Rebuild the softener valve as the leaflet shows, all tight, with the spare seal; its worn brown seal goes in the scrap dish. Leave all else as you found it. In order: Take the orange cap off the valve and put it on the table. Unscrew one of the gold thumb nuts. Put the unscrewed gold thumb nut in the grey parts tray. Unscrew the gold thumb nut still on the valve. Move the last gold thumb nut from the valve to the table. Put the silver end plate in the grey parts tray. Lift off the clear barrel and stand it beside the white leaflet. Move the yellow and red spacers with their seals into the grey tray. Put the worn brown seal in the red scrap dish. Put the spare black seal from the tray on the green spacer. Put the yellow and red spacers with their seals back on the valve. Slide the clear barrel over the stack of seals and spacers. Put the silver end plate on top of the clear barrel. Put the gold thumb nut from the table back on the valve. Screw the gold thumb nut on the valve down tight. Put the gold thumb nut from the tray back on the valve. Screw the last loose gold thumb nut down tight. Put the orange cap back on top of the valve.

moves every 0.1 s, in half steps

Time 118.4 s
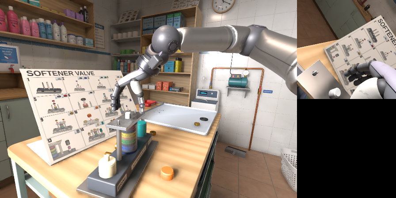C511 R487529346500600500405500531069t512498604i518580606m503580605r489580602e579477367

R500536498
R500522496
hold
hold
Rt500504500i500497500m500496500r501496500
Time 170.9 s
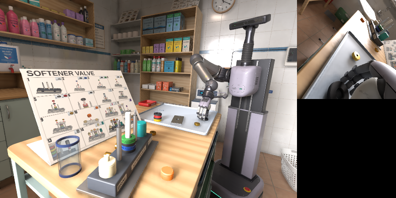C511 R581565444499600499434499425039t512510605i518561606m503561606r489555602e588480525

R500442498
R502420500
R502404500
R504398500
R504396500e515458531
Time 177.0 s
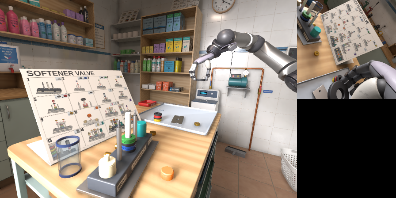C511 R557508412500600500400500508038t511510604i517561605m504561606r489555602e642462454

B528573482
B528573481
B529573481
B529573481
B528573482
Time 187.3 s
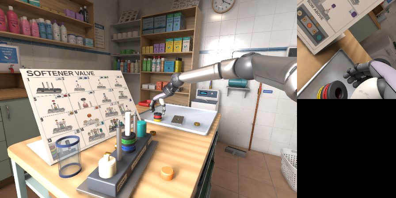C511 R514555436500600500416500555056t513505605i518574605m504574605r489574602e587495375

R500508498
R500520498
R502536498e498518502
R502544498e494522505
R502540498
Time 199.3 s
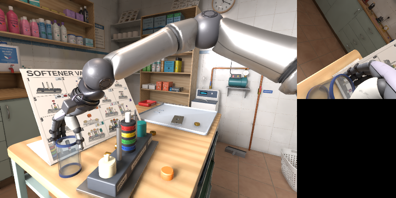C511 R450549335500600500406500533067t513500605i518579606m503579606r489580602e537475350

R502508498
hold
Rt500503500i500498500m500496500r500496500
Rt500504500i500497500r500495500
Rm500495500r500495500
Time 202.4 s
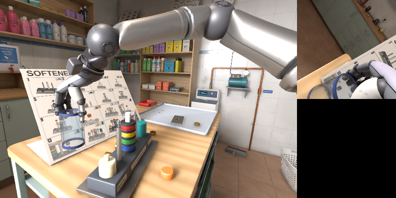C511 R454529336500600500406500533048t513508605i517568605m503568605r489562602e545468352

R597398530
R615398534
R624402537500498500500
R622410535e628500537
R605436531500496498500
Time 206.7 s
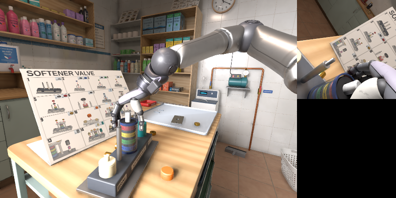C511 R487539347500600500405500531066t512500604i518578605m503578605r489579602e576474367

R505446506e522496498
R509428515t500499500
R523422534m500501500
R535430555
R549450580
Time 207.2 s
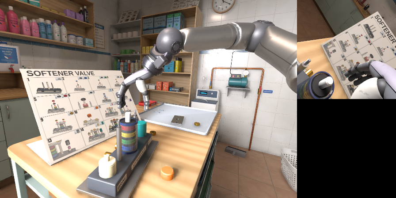C511 R491526353500600500405500531069t512499604i517580605m504580605r489580602e584473367

R559472597
R566488609
R568496612
R570498612
R568498612
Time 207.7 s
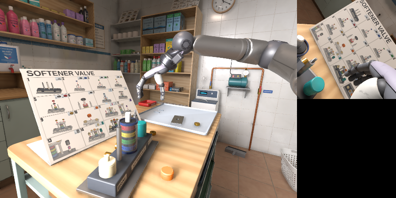C511 R504523376500600500405500531069t512499604i517580605m504580605r489580602e600486370

R568500612
R568500612e540572500
R570502614
R570506614
R570520616
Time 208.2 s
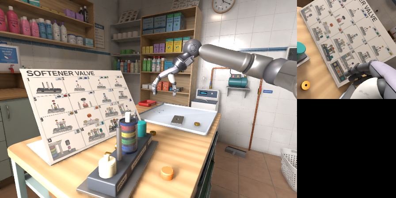C511 R519524400500600500405500530069t512499604i517580605m504580605r489580602e608500370

R570538614
R568562614502502500500
R568580614
R568592612
R566596607
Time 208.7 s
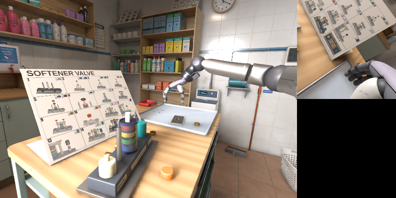C511 R533539424500600500405500531069t512499604i517580605m504580605r489580602e611505369

R558594593
R547590576
R533574553
R519556532
R509532515
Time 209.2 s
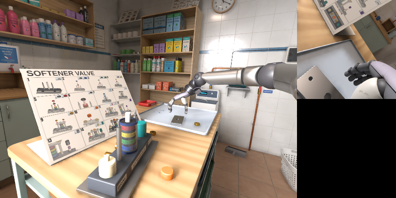C511 R541554437500600500405500531069t512499604i517580605m504580605r489580602e606502371

hold
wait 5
R498498496
hold
R498498496
hold
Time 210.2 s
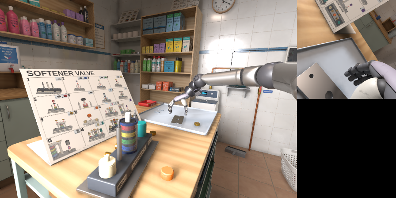C511 R542556438500600500405500531069t512499604i517580605m504580605r489580602e605502372

hold
R500510496
R502522496
R502536498
R502540498
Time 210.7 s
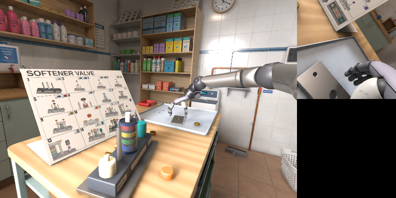C511 R542560438500600500405500531069t512499604i517580605m504580605r489580602e605503372

R500536498
R500528498
hold
hold
hold
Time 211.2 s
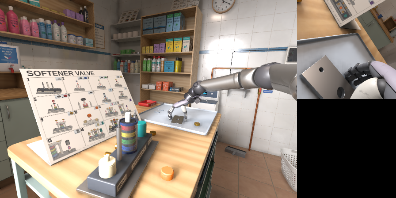C511 R542565438500600500405500531069t512499604i517580605m504580605r489580602e604503372

hold
R500500498
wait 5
Rt500505500i500496500m500496500r500496500
Rt500506500i500495500m500495500r500495500
Ri500495500r500495500
R500500496t500506500i500495500m500495500r500495500
Rt500505500i500495500m500495500r500495500
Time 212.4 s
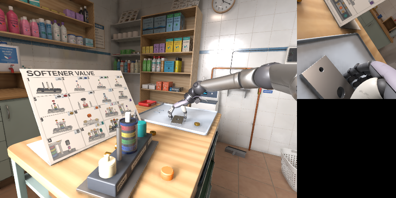C511 R542565438500600500405500531058t513504604i517574605m504576605r489575602e604503372

Rt500505500i500495500m500495500r500495500
Rt501500500i500495500m500495500r500495500
Rt500499500i501500500m500495500r501500500
R500500498m500495500r500501500
Rt500503500i500499500m500501500r500500499
Rt500508500i500496500m499500500r500499500
Rt501513500i500493500m500498500
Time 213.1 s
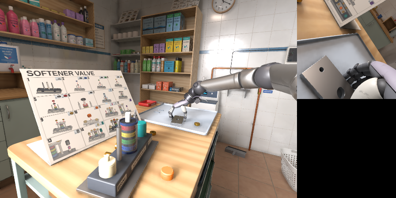C511 R542565437500600500405500531053t513506604i518571605m503571605r490571602e604503372

Rt501515500i500492500m500496500r500498500
hold
Rt500514499i499491499m500495499
Rr500498500
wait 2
R500488498
R498472496
R491446485
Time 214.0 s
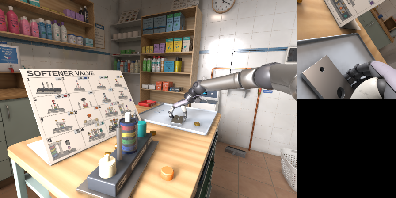C511 R542564438500600500405500531051t513506605i517570605m503570605r490570602e604503372

R481424470500500502500
R469408445
R457402425
R446400406
R437400395
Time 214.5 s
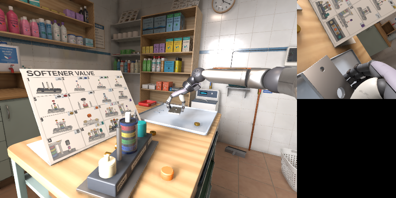C511 R535547427499600500405499531051t513506605i517570605m503570605r490570602e611506369

R434400387
R432400386
R432400384
R432404384
R431412382
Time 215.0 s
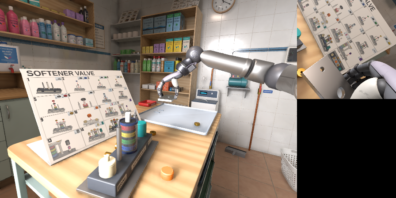C511 R521527404499600501405499531051t513506605i517570605m503570605r490570602e610502370

R432426384
R432448384
R432468384
R431486382
R432494384
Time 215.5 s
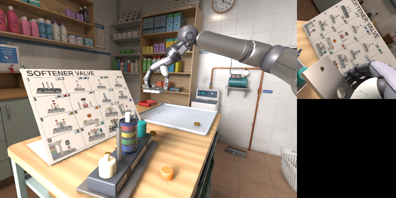C511 R507516380500600501405499531051t513506605i517570605m503570605r490570602e602488370

R432498384e439436493
R432498384e433436490
R432500386
R436506391
R446522406
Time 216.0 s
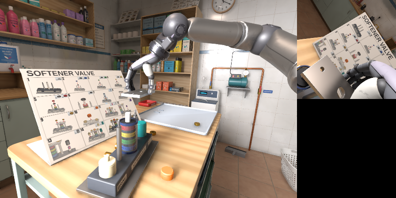C511 R494516359500600500405500531051t513506605i517570605m503570605r490570602e588474368

R457538423500498500500
R471544448
R483540469
R493526485
hold
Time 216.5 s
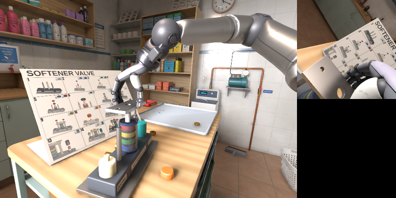C511 R486524346500600500405500531051t513506605i517570605m503570605r490570602e579470365

hold
hold
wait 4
R502498500
hold
hold
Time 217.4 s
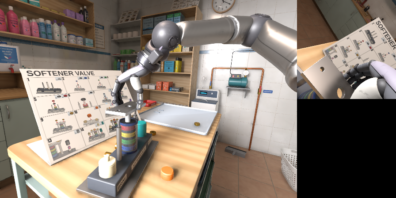C511 R487525346500600500405500531051t513506605i517570605m503570605r490570602e579470365

R500498498
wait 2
R500504496500498500500
R499512494500496500500
R499518494
R500520496500496500500e495512507
R500524496e495514508
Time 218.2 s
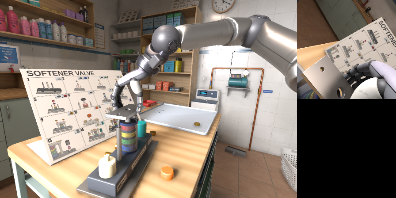C511 R487528346500600500404500529051t513506605i517570605m503570605r490570602e579471366

R500526498
R500528498
R500526498t499511499i500494500m501497500
R500518496t500504500i500498500m500499500r500499500
Rt500499500i500501500m500501500r500501500
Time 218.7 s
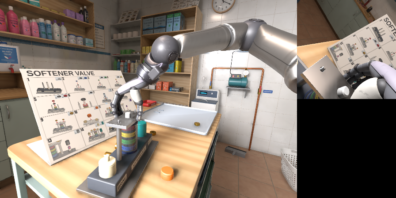C511 R486533346500600500404500528052t512506604i517571605m504571605r490570602e578473367

Rt500498500i500502500m500502500r500502500
Rt500497500i500503500m500504500r500504500
Rt500496500i500504500m500504500r500505500
Rt500495500i500507500m500506500r500507500
Rr500506500
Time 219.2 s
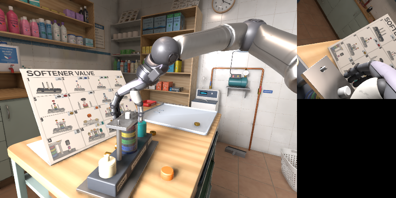C511 R486534346500600500404500528064t512500605i517577605m503577605r489577602e577473367

Rt500498500
hold
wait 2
R500486498
R500470500t500504500i500495500m500495500r500495500
R503448506t500512500i500487500m500488500r500488500
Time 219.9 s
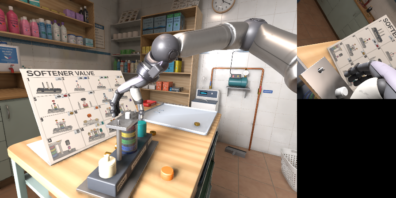C511 R486531346500600500404500528063t512501605i517577605m503576605r489577602e578472367

R508434517t500512500m500488500r500488500
R517440539500502500500t500510500i500495500m500495500r500495500
R528462562t500503500i500497500m500497500r500496500
R538502589500504500500m500499500e558548521
R546538608t500504500i500496500m500498500e563570527
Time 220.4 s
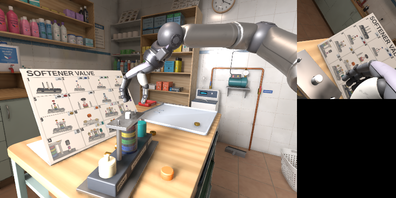C511 R491523357499600500404499529043t513511605i517567605m503567605r489567602e586474368

R551570620500504500500t500501500i500499500m500499500e565584526
R553588624t500506499i500496500m500498500e562586521
R553598622502504498500t500499500i501500500m500499500e556584515
R553600618502504498500t500499500e547570508
R545600604m500501500e533560505
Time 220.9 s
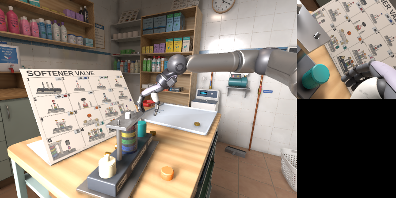C511 R502542383500600500405500532039t512514604i518565605m503565605r489566602e598491372

R538596585500504500500i500501500e522544502
R525580556
R515560533
R505534514
hold
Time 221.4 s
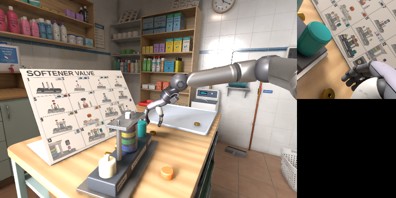C511 R507556393500600499406500533040t512513604i518565605m503566605r489566602e601497372

R500504500502500500500
hold
hold
hold
R500508496
R500520496
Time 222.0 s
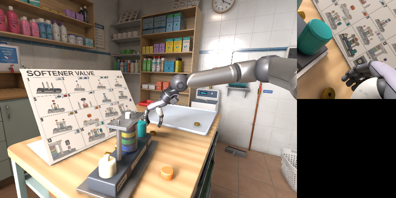C511 R507557393500600500406500533040t512513604i518565605m503566605r489566602e601497372

R500534496
R500542498
R500538498
R500530498
R500518498
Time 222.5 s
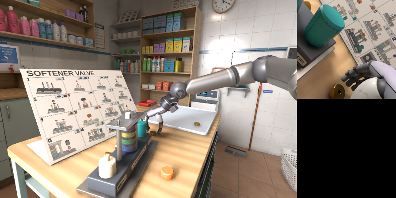C511 R507564393500600500406500533040t512513604i518565605m503566605r489566602e599497373

hold
hold
Rt500504500i500496500m500496500r500496500
Rt500505500i500495500m500495500r500495500
Rt500505500i500495500r500495500
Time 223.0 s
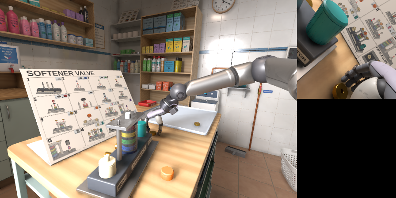C511 R507565393500600500406500533035t512516605i518562605m503563605r489563602e598498373

Rt500505500i500495500m500495500r500495500
Rt500504500i500495500m500495500r500495500
Rt500504500i500495500r500495500
Rt500504500i500495500m500495500r500495500
Rt500505500i500495500m500495500r500495500
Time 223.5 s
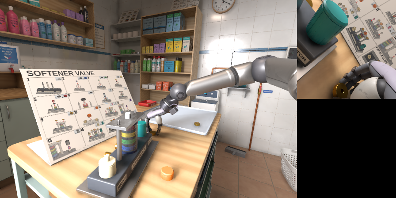C511 R507565393500600500406500533023t513521605i518556606m504557605r490556602e598498373

Rt500499500i500500499r500495500
Rt500502499i500498499m499500500r500495500
Rt501508498i500495499m500499499
Rt501514497i499492499m500498499
Rt501516496i499491498m501496499
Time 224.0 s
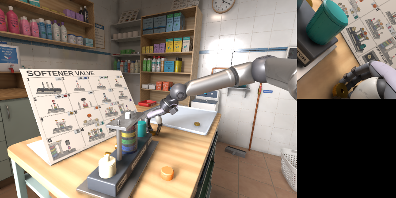C511 R507565393500600500406500533020t513522604i518555606m503554605r490550602e598498373

Ri499490497
Rm500495499r500499500
Rm500495498
hold
hold
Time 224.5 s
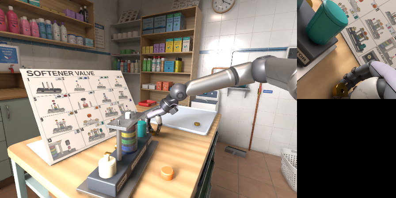C511 R507565393500600500406500533019t512523604i518555606m503554605r490549602e598498373

R500486498
R500472496
R497448490500494500500
R492428483500486500500
R485414465500470500500
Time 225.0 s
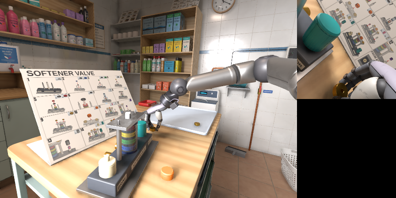C511 R506559392500600500405500531019t512523604i518555606m503554605r490548602e600497373

R478406450500454500500
R468404431500436500500
R460402415500424500500
R458404405500416500500
R455404402500412500500e440460501
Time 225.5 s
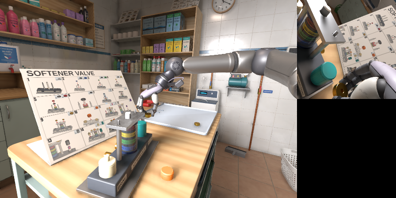C511 R500539379500600500401500488019t512523604i518555606m503554605r490548602e596490372

R457406403500412500500
R460412409498418500500
R465434423498430500500
R472462438498446500500
R482494459500464500500
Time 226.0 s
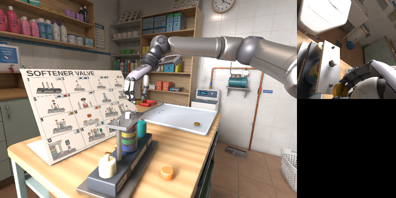C511 R492524361500600500422500438019t512523604i518555606m503554605r490548602e582483372

R492512477500480500500
R497516490
hold
hold
hold
